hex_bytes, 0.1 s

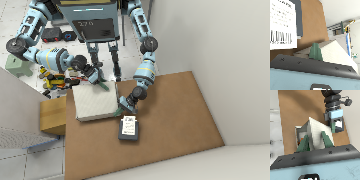R -149 734 370, 64 70 -32, 17 -53 -83, 45. L -88 810 211, -70 53 -48, -69 -65 30, 0. Base. Camera 901, 4 90 43, 100 -4 0

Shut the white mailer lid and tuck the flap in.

7F178682F7928027B5988800800800800800800FFB800800800
